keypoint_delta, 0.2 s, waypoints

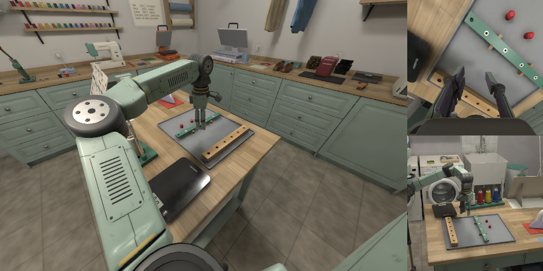R -10 362 528, 0 100 -1, 15 1 99, 44. Base. Head -24 40. Camera 1355, 0 64 77, 100 0 0

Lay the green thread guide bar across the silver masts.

R497515544523501502478500501 B500500500 E501500
